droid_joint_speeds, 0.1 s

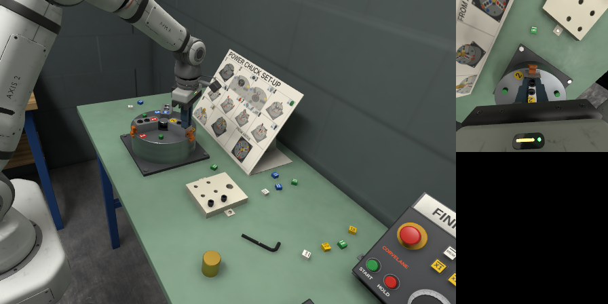R joints -14 27 98 0 54 70, 588 133 994, 1 0 -100, -83 -56 -1, 13. Torso joints 493. Base. Camera 146 -556 1474, 55 60 -58, 79 -61 12

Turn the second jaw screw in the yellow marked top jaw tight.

[0.01, -0.02, 0.02, -0.01, -0.01, 0.11, 1.00, 0.000, 0.000, 0.000, 0.00]
